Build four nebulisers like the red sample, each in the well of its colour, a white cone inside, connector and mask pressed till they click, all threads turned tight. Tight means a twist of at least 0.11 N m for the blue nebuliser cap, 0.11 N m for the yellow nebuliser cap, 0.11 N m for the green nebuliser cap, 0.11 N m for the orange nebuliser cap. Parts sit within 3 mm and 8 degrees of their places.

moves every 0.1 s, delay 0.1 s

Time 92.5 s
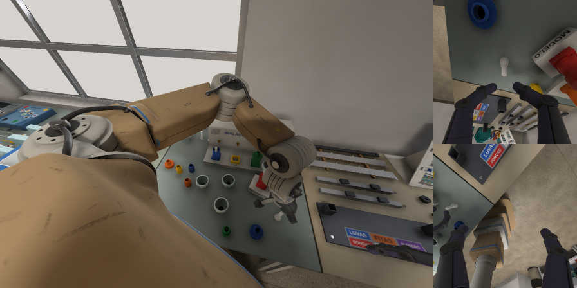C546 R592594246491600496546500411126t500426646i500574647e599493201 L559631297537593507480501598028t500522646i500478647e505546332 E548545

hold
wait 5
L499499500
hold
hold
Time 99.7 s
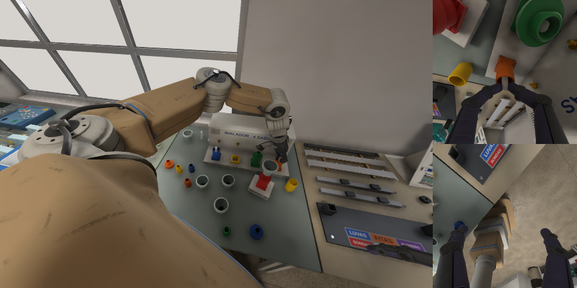C546 R592594246491600496546500411126t500426646i500574647e599493200 L572629352537593508480499598008t500513646i500488646e495544340 E548545

Lt500495498i500507497
Lt500501500i500501500
Lt500502500i500498500
Lt500503500i500497500
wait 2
L498495499i500498500
L499488498t500501500i500498500
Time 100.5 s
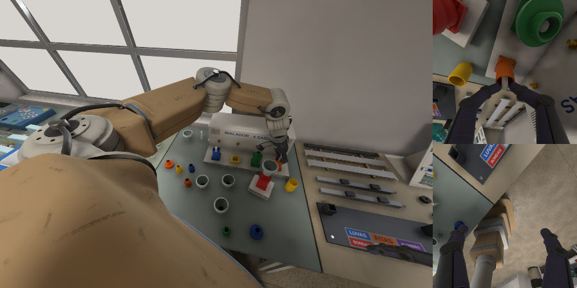C546 R592594246491600496546500411126t500426646i500574647e599493200 L571628352537593508480499598014t500516646i500485646e495544340 E548545

L500482494500498500500t500512500i500487500
L503477487500494500500t500518500i500481500e506486496
L506480477500489500500e512488492
L509488468500485500500t500508500i500490500e519495487
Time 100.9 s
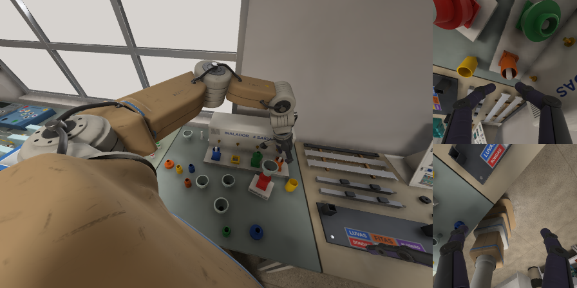C546 R592594246491600495546500411126t500426646i500574647e599493200 L573620347536593511471500596045t500532646i500470646e496539339 E548545

L510497464500483500500
L511502462500482500500
L510509465500483500500
L508518470499486500500
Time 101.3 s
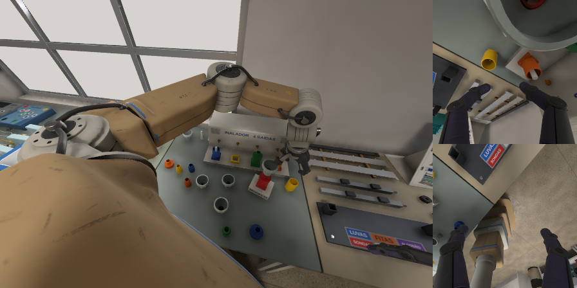C546 R592594246491600496546500411126t500426646i500574647e599492200 L578621332532593520447500585051t500534646i500466646e506540331 E548545

L505520479499490500500
L502518489500495500500
L500514495500498500500
L498508498
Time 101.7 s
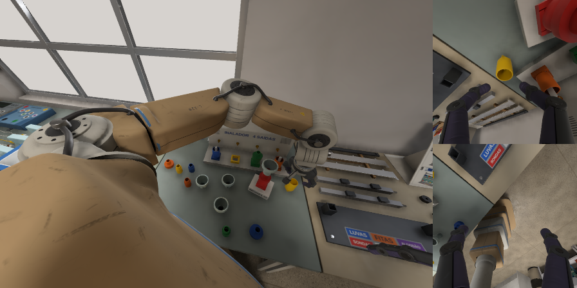C546 R592594246491600496546500411126t500426646i500574647e599492200 L580629326529593522439500579051t500534646i500466646e511546325 E548545

L498503500
hold
L498499500
hold
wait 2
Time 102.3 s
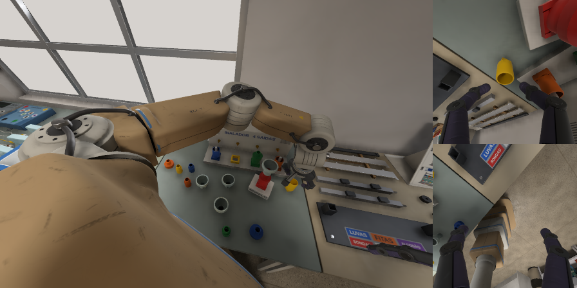C546 R592594246491600496546500411126t500426646i500574647e599492200 L580631326529593522439500579051t500534646i500466646e511547325 E548545

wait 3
L498503501
L498507501501500499500
L498511500
L498513499t500496500i500504500
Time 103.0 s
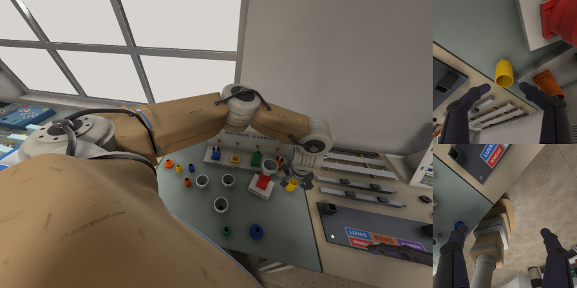C546 R592594246491600496546500411126t500426646i500574647e599492200 L580634327530593523439500579051t500534646i500466646e511549324 E548545

L499511499t500495499i500508499
L499507499t500497500i500503500
L498504500t500493499i500510498
Lt500500501i500499501
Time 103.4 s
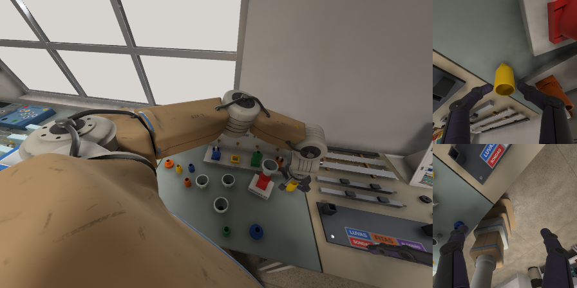C546 R592594246491600496546500411126t500426646i500574647e599492200 L580638327530593523439500580040t500529645i500472646e511552324 E548545

hold
Lt500501501i500499501
Lt500491498i500513497
Lt500482495i500525492
Lt500499500i500500501
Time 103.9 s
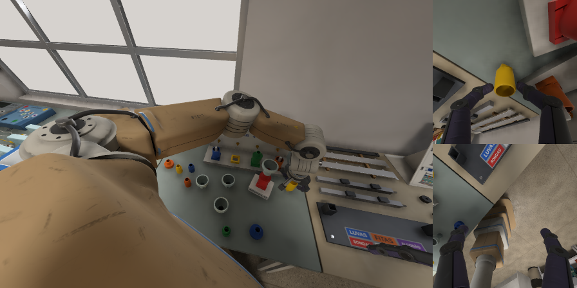C546 R592594246491600496546500411126t500426646i500574647e599492200 L580638327530593523439500579034t500526646i500476646e511552324 E548545

Lt500493498i500509498
Lt500485495i500521493
L498497499t500479492i500531487
L499491499
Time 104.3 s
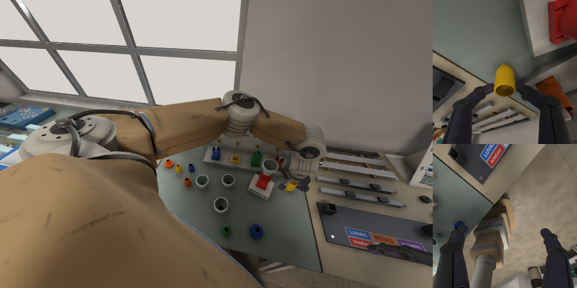C546 R592594246491600496546500411126t500426646i500574647e599492200 L580638327530593523439500579032t500525645i500476646e511552324 E548545

L499482500t500479493i500531487
L497469501
L494459502500501500500t500482494i500526489e495473509
L485459508500502500500t500484495i500523491
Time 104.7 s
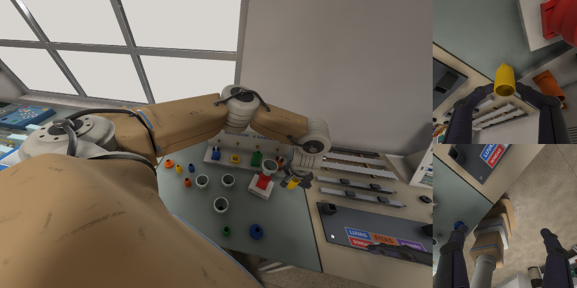C546 R592594246491600496546500411126t500426646i500574647e599492201 L579629327530592523440500580031t500524645i500477646e509544327 E548545

L476464514500504500500t500482494i500526490
L466469521500506501500t500481493i500528488
L460473525500507501500t500479492i500531486
L457475526500507501500e458481529
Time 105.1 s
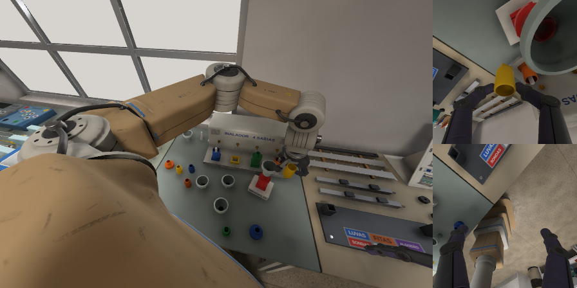C546 R592595246491600496546500411126t500426646i500574647e599493201 L568615334532592521445500584031t500524645i500477646e496537339 E548545

L457478526499507501500e454477525
L457485526499507500500
L456494527500507500500
L457506527500507501500t500481494i500527489
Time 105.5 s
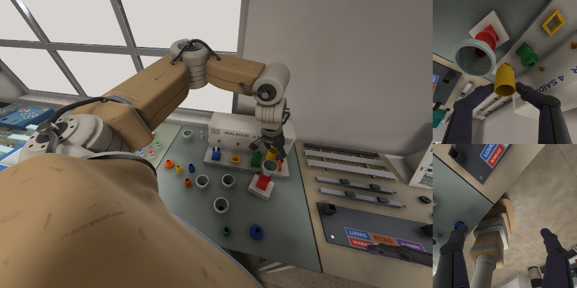C546 R592594246491600496546500411126t500426646i500574647e599493201 L551607345534592518454500589031t500524645i500477646e474530350 E548545

L458515526500507501500t500488497i500518494
L459521526500507501500t500491498i500514496
L461523524500507501500
L466524520500506500500t500490497
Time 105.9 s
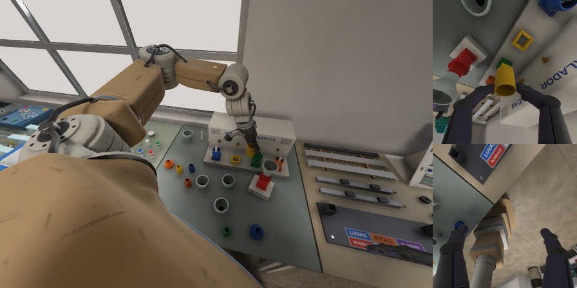C546 R592594246491600496546500411126t500426646i500574647e599493200 L533614357535593514464500593032t500525646i500477646e454537353 E548545

L474522515500505500500
L484519509
L493515504
L498509500
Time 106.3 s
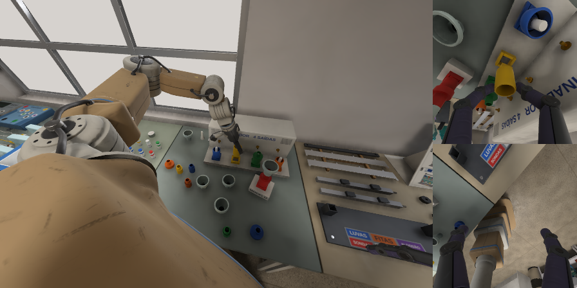C546 R593594246491600496546500411126t500426646i500574647e600493200 L523624363536593511470500595032t500525646i500477646e447541353 E548545

L500504499
L500502498
hold
hold
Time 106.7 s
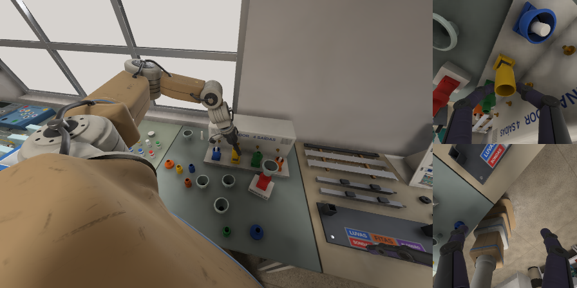C546 R592594246491600495546500411126t500426646i500574647e600493200 L523627363535593512469500595032t500525646i500477646e447542353 E548545

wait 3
L501497498
L501497497
hold
hold
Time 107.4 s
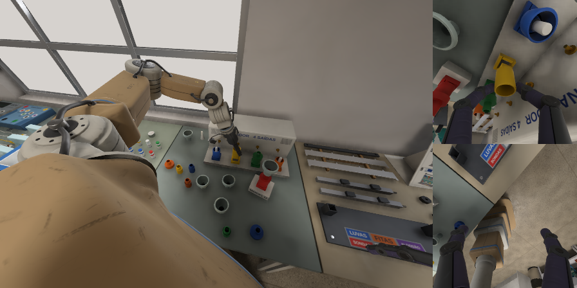C546 R592594246491600495546500411126t500426646i500574647e600493200 L523627363536593512469500595032t500525646i500477646e447542353 E548545

L501502499
L501506498500499500500
L501507498
L501506498
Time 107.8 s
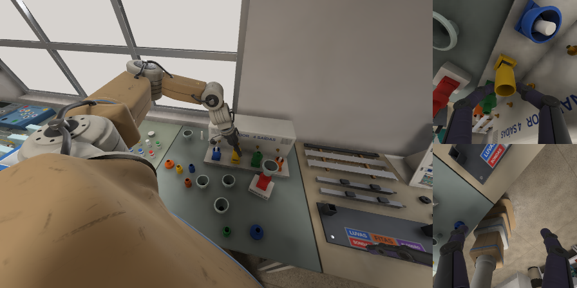C546 R592594246491600495546500411126t500426646i500574647e600493200 L524629363535593512469500595032t500525646i500477646e448543353 E548545

L500507498
L500507499
L500507499
L500506498
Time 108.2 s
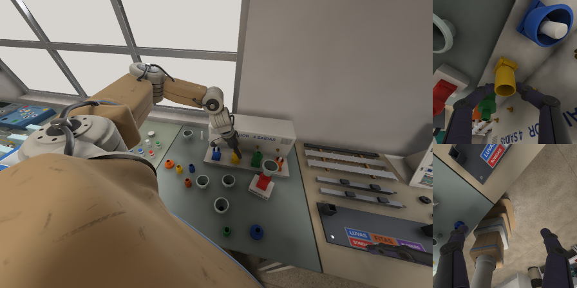C546 R592594246491600495546500411126t500426646i500574647e600493200 L524632363535593512469500595032t500525646i500477646e449545353 E548545

hold
L500499498
Lt500487496i500517494
Lt500485495i500520493
Lt500488496i500517494
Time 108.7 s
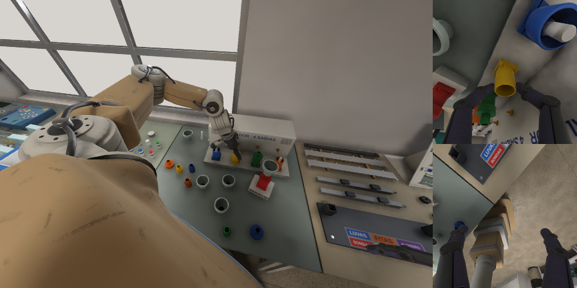C546 R592594246491600495546500411126t500426646i500574647e600493200 L524634363535593512469500595031t500525646i500477646e449546353 E548545

Lt500496499i500506499
Lt500502500i500499500
Lt500503500i500497500
Lt500505500i500495500
L500499499t500506500i500492500
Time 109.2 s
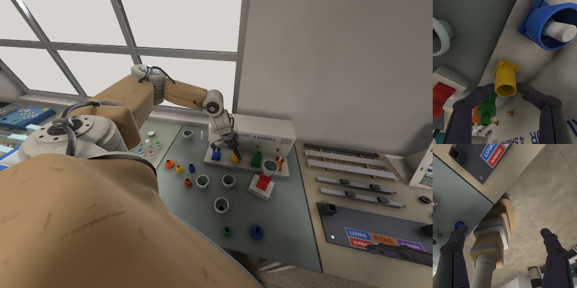C546 R592594246491600495546500411126t500426646i500574647e600493200 L524634363535593512469500595036t500528646i500475646e449546353 E548545

Lt500504500i500494500
Lt500501500
L500497499i500499500
L500490499
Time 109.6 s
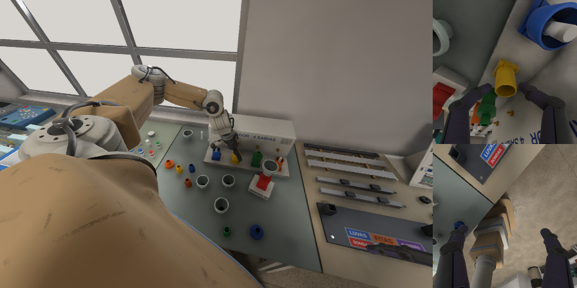C546 R592594246491600495546500411126t500426646i500574647e600493200 L524634363535593512469500595047t500532646i500468646e449546353 E548545

L500483497
L501476490500497501500
L502475481499494502500
L505483467499490504500
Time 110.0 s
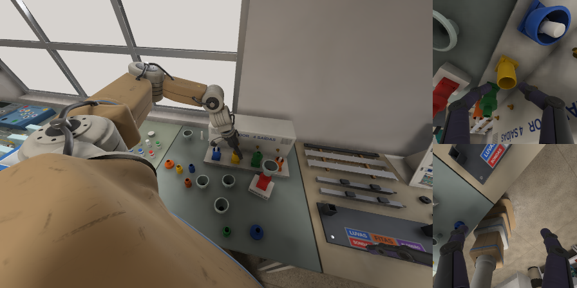C546 R592594246491600495546500411126t500426646i500574647e600493200 L524627360535593513466500594047t500532646i500468646e450542353 E548545

L507495455498486506500t500495500i500505500e538494500
L509501449497483506500e549495497
L509504447496482506500e556492492
Re499501502 L508505447495482507500t500495499i500508499e559487486
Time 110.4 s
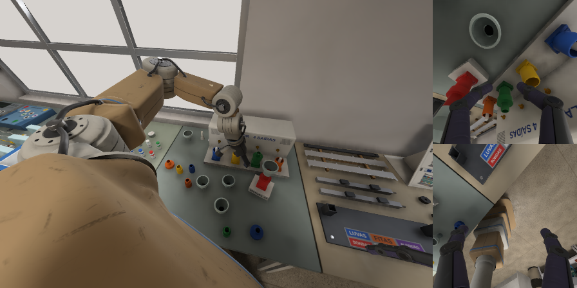C546 R592595246491600495546500411126t500426646i500574647e600493201 L527626341525596516447500585039t500528646i500472646e469540352 E548545

L508504447495483506500t500499500i500501500e560483479
L507504448495483506500e555486475
L507504448494482505500t500502501e549490472
L507505449494482505500e544496470
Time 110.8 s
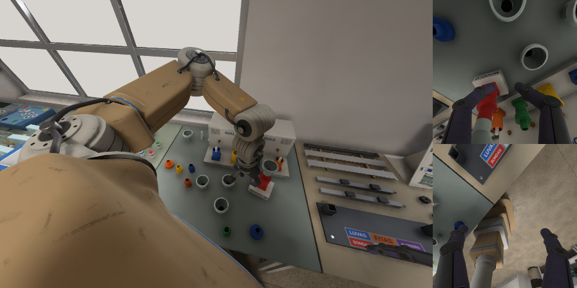C546 R592594246491600495546500411126t500426646i500574647e599492201 L530628319512598513427500568035t500526646i500475646e493533341 E548545

L507505449494482505500e538504471
L507505448493483504500e531511473
L507505449493483503500e526513475
L506506456494485502500e521513478
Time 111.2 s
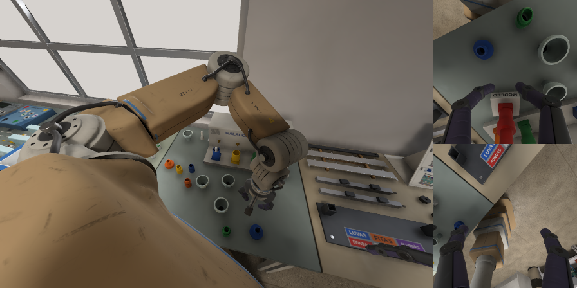C546 R592594246491600496546500411126t500426646i500574647e599493201 L534631297503600507412500547036t500527646i500474646e508536329 E548545

L504509464495488501500
L502511478496492501500
L500512491
L499510498
